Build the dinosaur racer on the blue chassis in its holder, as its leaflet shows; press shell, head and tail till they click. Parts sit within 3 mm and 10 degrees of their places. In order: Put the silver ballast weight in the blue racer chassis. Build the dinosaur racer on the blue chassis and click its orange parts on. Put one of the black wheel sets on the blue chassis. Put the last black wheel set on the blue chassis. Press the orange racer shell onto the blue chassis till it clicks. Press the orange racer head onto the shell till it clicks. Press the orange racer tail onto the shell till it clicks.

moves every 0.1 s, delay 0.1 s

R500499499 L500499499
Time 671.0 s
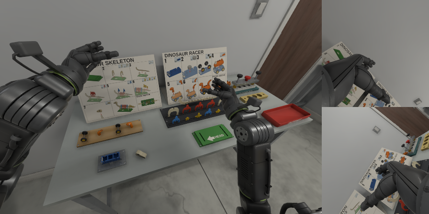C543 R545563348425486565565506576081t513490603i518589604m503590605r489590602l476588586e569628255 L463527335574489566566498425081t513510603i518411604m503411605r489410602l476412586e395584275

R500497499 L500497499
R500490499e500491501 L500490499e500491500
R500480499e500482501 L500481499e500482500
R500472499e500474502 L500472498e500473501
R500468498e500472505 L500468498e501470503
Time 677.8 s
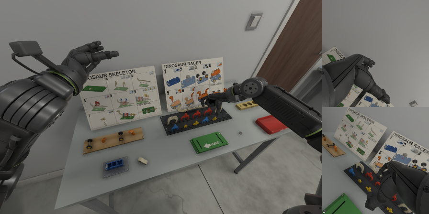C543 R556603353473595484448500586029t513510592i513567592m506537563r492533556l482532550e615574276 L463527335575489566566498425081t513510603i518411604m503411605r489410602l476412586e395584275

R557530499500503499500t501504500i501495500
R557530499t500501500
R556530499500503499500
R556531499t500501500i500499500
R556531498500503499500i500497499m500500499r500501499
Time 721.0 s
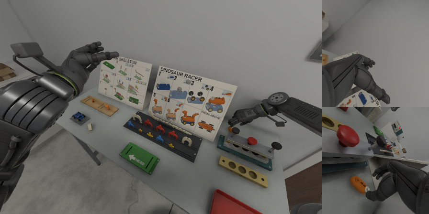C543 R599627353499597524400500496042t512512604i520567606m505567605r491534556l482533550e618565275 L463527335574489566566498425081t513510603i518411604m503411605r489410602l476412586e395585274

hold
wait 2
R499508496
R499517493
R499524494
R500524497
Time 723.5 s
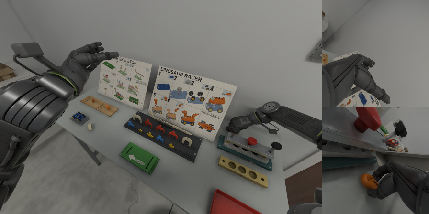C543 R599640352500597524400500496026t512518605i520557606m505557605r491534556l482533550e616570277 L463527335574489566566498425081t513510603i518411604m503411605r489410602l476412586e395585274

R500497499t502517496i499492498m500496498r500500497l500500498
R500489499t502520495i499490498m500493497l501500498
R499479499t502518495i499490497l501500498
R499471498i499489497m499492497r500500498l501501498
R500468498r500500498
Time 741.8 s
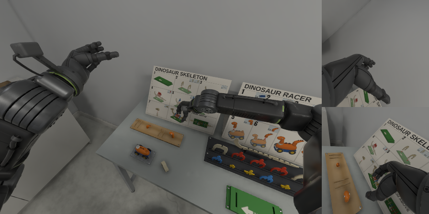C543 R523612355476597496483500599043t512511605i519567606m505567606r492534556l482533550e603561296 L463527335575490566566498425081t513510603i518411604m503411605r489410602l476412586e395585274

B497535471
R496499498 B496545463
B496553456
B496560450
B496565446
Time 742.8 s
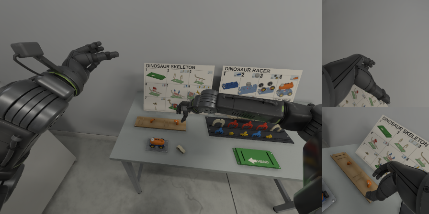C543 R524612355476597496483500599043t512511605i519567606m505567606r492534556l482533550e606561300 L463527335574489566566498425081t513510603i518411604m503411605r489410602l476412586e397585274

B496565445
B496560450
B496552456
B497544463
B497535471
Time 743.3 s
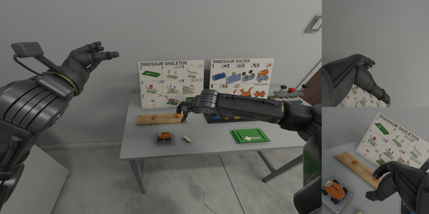C543 R524612355477597496483500599043t512511605i519567606m505567606r492534556l482533550e606561299 L463527335574489566566498425081t513510603i518411604m503411605r489410602l476412586e397585274

B498525480
B498514488
hold
hold
hold
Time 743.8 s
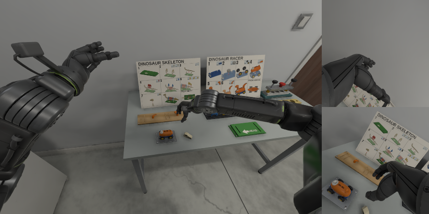C543 R524612355476597496483500599043t512511605i519567606m505567606r492534556l482533550e605561296 L463527335574489566566498425081t513510603i518411604m503411605r489410602l476412586e396585275

hold
hold
R501504509500501500500t501503500i500498500m500497500
R504510522t501505500i500495500m500494500
R508519538500503499500t500505500
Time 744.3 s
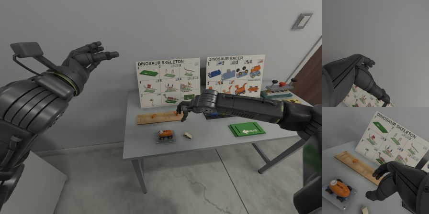C543 R524613357476597496483500599040t512513605i519566606m505565606r492534556l482533550e604561296 L463527335574489566566498425081t513510603i518411604m503411605r489410602l476412586e395585275

R511524548500503499500t500505500i500494500m500495500
R512527554501504498500t500501500i500499500m500499500
R512527555501504499500t501510498i500495499m500495498r500500499l500500499
R510524547t500503500i501498500m500499500r499500500l501500500e473508519
R508519537501503499500t500507498i500495499m500496499r500500499l500500499e476508515
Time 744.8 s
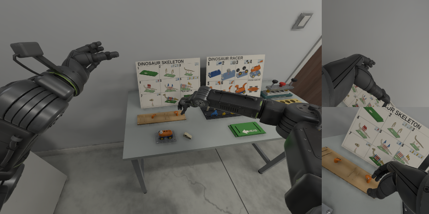C543 R529624378477597496488501599024t513521604i519558605m505558605r492534555l482533550e596565303 L463527335574489566566498425081t513510603i518411604m503411605r489410602l476412586e395585274

R505512522t499498500i500501500m500501500r500500501l500500501e484503510
R503505510m500501500e491503505
hold
hold
Rr500500499
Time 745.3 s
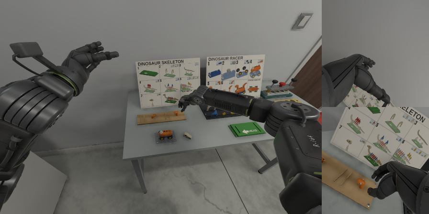C543 R530628385478598497489500599025t512521604i520559605m505559605r492534556l482533551e590567307 L463527335574489566566498425081t513510603i518411604m503411605r489410602l476412586e395585274

Rl500500499
hold
hold
hold
R500499499
hold
R499499499
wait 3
R494506498500499500500
R489513497500498500500
R487519497
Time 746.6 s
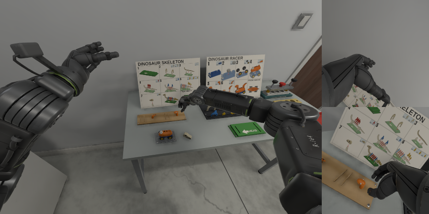C543 R530629386478598498489500599026t512520604i520559605m505559605r492534555l482533550e589567307 L463527335574489566566498425081t513510603i518411604m503411605r489410602l476412586e395585274

R489520498
R492519498
R494516498
R497510498
hold
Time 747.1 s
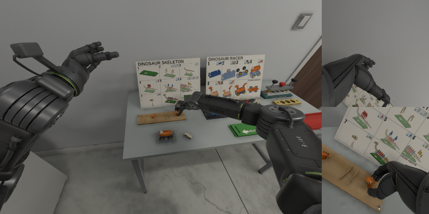C543 R526637385478598497488500599026t512520604i520559605m505559605r492534555l482533550e586572308 L463527335574489566566498425081t513510603i518411604m503411605r489410602l476412586e395585274

hold
hold
R500500499t500502500i500498500m500498500
Rt500504500i500496500m500496500
Ri500495500m500496500
Rt500503500i500495500m500496500
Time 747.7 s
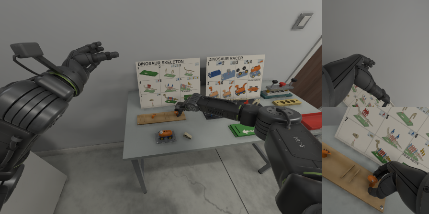C543 R525639385478598497488500599020t512523604i520556605m505556605r492534555l482533550e585573308 L463527335574489566566498425081t513510603i518411604m503411605r489410602l476412586e395585274

Rt500503500i500495500m500496500
Ri500495500m500496500
Rt500503500i500495500m500496500
Rt500503500i500495500m500496500
Rt500503500i500495500m500496500
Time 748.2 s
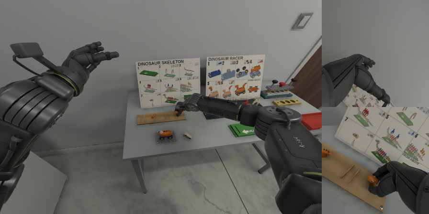C543 R525639385478598497488500599010t513527604i520549606m505550605r492534555l482533550e585573308 L463527335574489566566498425081t513510603i518411604m503411605r489410602l476412586e395585274

Rt500499500i500500499m500495500
Rt500504499i499497499m500499499
R499498498t501509497i499495498m500498498r500500498l500500498
R499491498t501508498i499495499l501500498
R499482498r500500497
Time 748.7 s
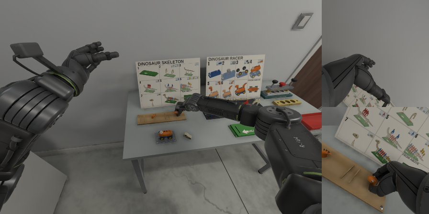C543 R525638385478598497488500599008t513528604i520548606m505549605r492534554l482533549e585573308 L463527335574489566566498425081t513510603i518411604m503411605r489410602l476412586e395585274

R497474494m500497499l501500498
R493471487r500500498
R486469476r500500498l500500498
R479469466t501508498i499495498m500496499r500500498l500500498e510486497
R473474456t501509498r500500498e510489496
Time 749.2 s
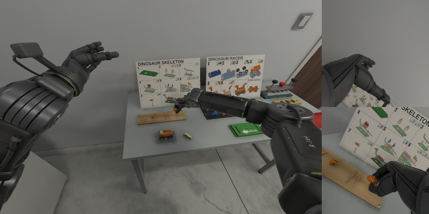C543 R522628380478598498488500599007t513528604i520547606m505548605r492534551l482533546e588569307 L463527335575489566566498425081t513510603i518411604m503411605r489410602l476412586e395585274

R469479450t501510497i499494498m500496498r500501498l500501498e506491498
R467485447
R466489446499499501500r500501498
R467495447l500501499
R469500450
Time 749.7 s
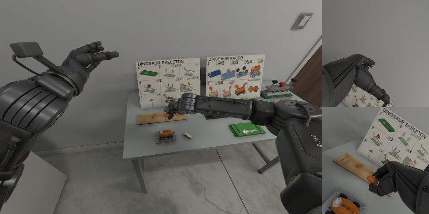C543 R509620359478597498488499599007t513528604i520547606m505548605r492535548l482534544e591566306 L463527335575489566566498425081t513510603i518411604m503411605r489410602l476412586e395585274

R475506459
R481510469m499495498r499501499
R489508482
R495504491
hold
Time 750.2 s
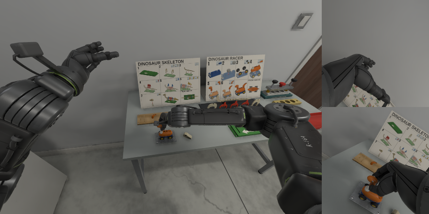C543 R500622345478597497487500599006t512528604i520547606m505548605r491536547l482535543e587569308 L463527335574489566566498425081t513510603i518411604m503411605r489410602l476412586e395585274

hold
hold
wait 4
R500500499499503500500
R500502499498506500500
R500503500498509500500
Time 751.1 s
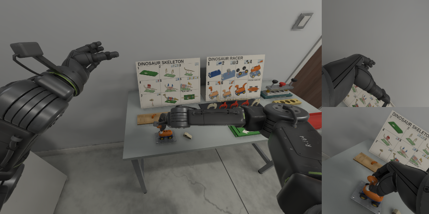C543 R500622345477597497488501599006t512528604i520547606m505548605r491536547l482535543e587570308 L463527335574489566566498425081t513510603i518411604m503411605r489410602l476412586e395585274

R500503500497510500500
R500505500498508500500e492500504
R500507499e495502502
R500508499e496503501
R501508499e498504500
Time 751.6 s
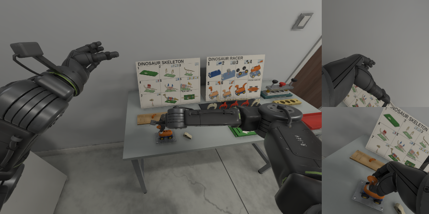C543 R500625345477597496500504600006t512528604i520547606m505548605r491536547l482535543e584571309 L463527335574489566566498425081t513510603i518411604m503411605r489410602l476412586e395585274

hold
R501503499
R500500499
hold
hold
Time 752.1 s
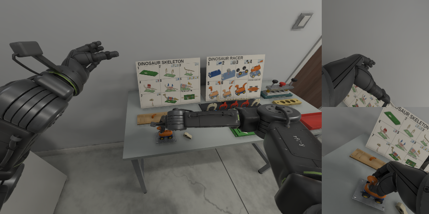C543 R500627345477597496500504600006t512528604i520547606m505548605r491536547l482535543e584571309 L463527335574489566566498425081t513510603i518411604m503411605r489410602l476412586e395584274

R500502499t502514495i498491496m500494497
R500504499t502516494i497490496m500493497
R500505499t503517494i497490496m500492497r500501500
R501506499
R501506499
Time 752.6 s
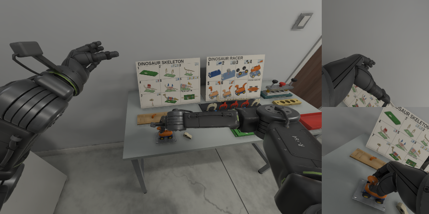C543 R500627346477597496500504600006t512529604i519547605m505548605r491536547l482535543e584572309 L463527335574489566566498425081t513510603i518411604m503411605r489410602l476412586e395584275

R500506499
R500506499
R500505499499501499500
R501503499
R501500499
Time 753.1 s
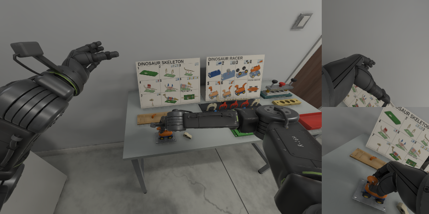C543 R500628346477597497500504600006t513528604i519546605m505547605r491536547l482535543e584572310 L463527335574489566566498425081t513510603i518411604m503411605r489410602l476412586e395585275

R501498499
R500497499
R500496499
R500496498t502515495i499491497m500494497
Rt501512496i499493497m500495497
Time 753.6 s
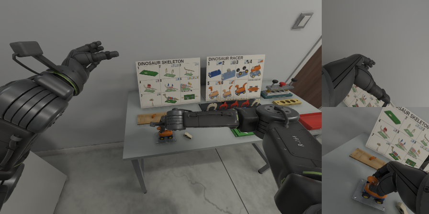C543 R500627345477597496501504600006t512529604i519546606m505548605r491536547l482535543e584572309 L463527335574489566566498425081t513510603i518411604m503411605r489410602l476412586e395584274

hold
Ri498493497
Rt502512496
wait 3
R501502499502501501500
R501505499503503501500
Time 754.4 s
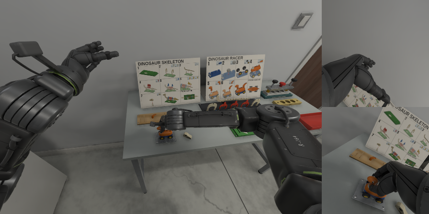C543 R500627345477597496501504600006t512529604i520546605m505548605r491536547l482535543e584572309 L463527335574489566566498425081t513510603i518411604m503411605r489410602l476412586e395584274

R500507498503503501500
R500507499502502500500
R500507499t502514495i498492497m500494497
R501507499t502515495i498491497m500492497
R501507499t502517494i498490496
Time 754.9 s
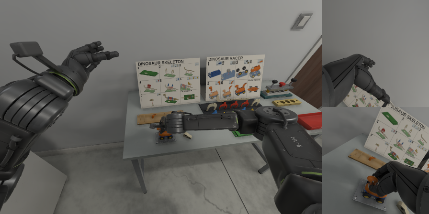C543 R500628346476597500503501600006t512529604i520546605m505548605r491536547l482535543e584573309 L463527335574489566566498425081t513510603i518411604m503411605r489410602l476412586e395585275

R500506499
R500503499
R500500499
R500497499
R500496499
R500496499
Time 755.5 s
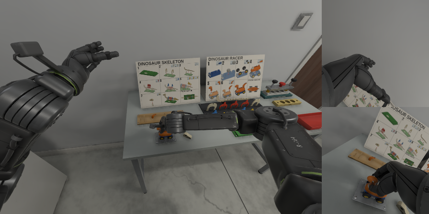C543 R500628345477597500504501600005t513529604i521546605m505548605r491536547l482535543e584573309 L463527335574489566566498425081t513510603i518411604m503411605r489410602l476412586e395585275

R500496499t502515495i497492497m499493497
Rt502512496i498493497m500494497
Rt503512496m500494497
hold
hold
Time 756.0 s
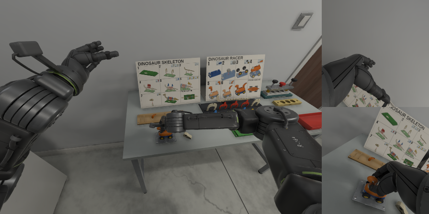C543 R500627345477597500504501600006t512529604i521546605m505548605r491536547l482535543e584573309 L463527335574489566566498425081t513510603i518411604m503411605r489410602l476412586e395584275

hold
hold
hold
R500501499t501506499i498496499m500497499
R500503499t499500500i500499500m500499500
Rt500499500i500501500m500501500
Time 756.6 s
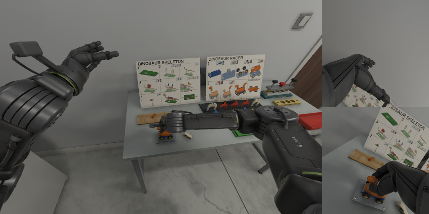C543 R500627345477597500504501600007t513528604i521547606m506548605r491536547l482535543e584573309 L463527335574489566566498425081t513510603i518411604m503411605r489410602l476412586e395584274

Rt500499500i500502500m500502500
Rt500499500i500503500m500503500
R501499499t500498500i500503500m500503500
R502489499t500492500i500510500m500509500r500498502l500500502
R503478500t500489500i500513500m500511500r500499503l500499503e502486502
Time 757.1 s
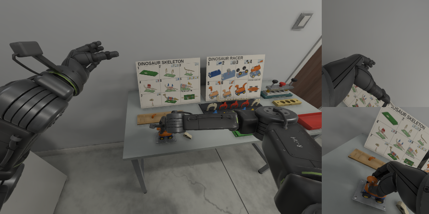C543 R500627345477597500504501600013t512525605i521550606m506552606r491536547l482535543e584573309 L463527335574489566566498425081t513510603i518411604m503411605r489410602l476412586e395584274

R503468502t500493500i499510500r500498505l501497504e504478503
R502466507500499500500r500500504l501499504e502471505
R498479522500497501500r500500502l500500503e496478506
R493495538500494501500r500500502l500500502e489491507
R489511550501492502500e483506507
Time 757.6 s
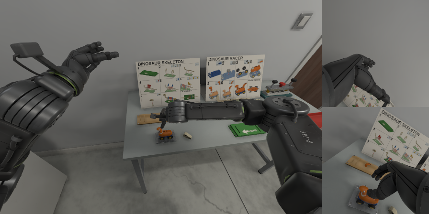C543 R500617350476597499502501600033t512517605i520562606m506562606r492535553l482533548e585565310 L463527335574489566566498425081t513510603i518411604m503411605r489410602l476412586e395585275

R487519556501492502500r500500502l500500501
R487524556501492503500
R488524554501493502500
R490521546502494502500r500499501
R493516536502496502500
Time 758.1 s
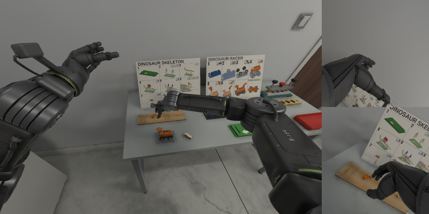C543 R495625373474596496490502599033t512517605i520562606m506562606r492534555l482533550e575569314 L463528335574489566566498425081t513510603i518411604m503411605r489410602l476412586e395585274

R496511522
hold
hold
R500500499501500500500
hold
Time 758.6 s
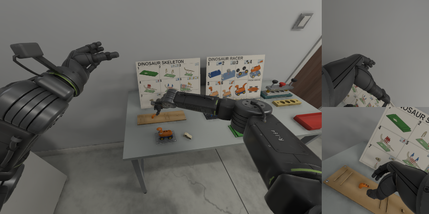C543 R493629381473596496487500599033t512517605i520562606m506562606r492533555l482533550e569571315 L463528335574489566566498425081t513510603i518411604m503411605r489410602l476412586e395585274

hold
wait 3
R494505497t500504499i500497499m500498499
R488512497t501514497i499492498m499493498r500501499l501500499
R485517496t500504500i500498500m500498500r500501500l501500500e484506502
R487519497t501513497i499494499m500494498r500500499l500500499e483509502
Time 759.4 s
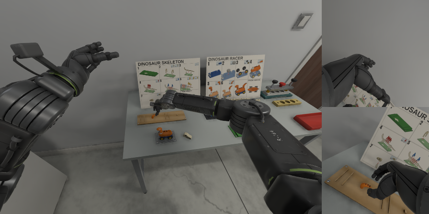C543 R492631381473596496487500599025t513522604i520558605m505560605r492534555l482533549e567573315 L463528335574489566566498425081t513510603i518411604m503411605r489410602l476412586e395585274

R491517498t500495501i500502501m500501501r500500501l500500501e486509501
R494516498e490508499
R497510498e492507500
R499505498e496503500
hold
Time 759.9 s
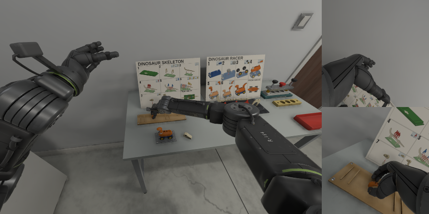C543 R488638380473596496487500599024t513522604i520558605m505558605r492534556l482533550e562575316 L463527335574489566566498425081t513510603i518411604m503411605r489410602l476412586e395585274

hold
hold
R500500499t500504500i500495500m500495500
hold
Ri500494500m500495500
R501500499t500503501i500494500m500495500
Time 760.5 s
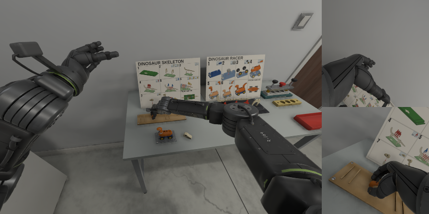C543 R487639380473596497487500599019t513523604i520555606m505555605r492534556l482533550e562576316 L463527335574489566566498425081t513510603i518411604m503411605r489410602l476412586e395584274

Rt500503501i500494500m500495500
Rt500504500i500494500m500495500
Rt500506500i500494500m500495500
Rt500502499i500499499m500495500
Rm500495500
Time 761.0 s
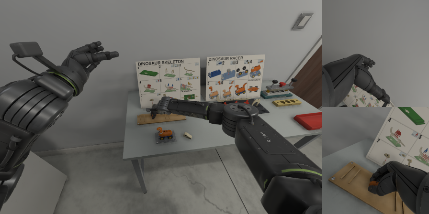C543 R488639380473596497487500599009t513527605i520548606m505548605r492534556l482533550e562576316 L463527335574489566566498425081t513510603i518411604m503411605r489410602l476412586e395585274

Rt500507498i499494498m500498499r500500499
Rt501512497i499492498m500497498r500500498l500500498
R500499498t501514496i499491498m500496497r500500497
R500492498l501500498
R500483498t501511497i498493498r500500498l501500498
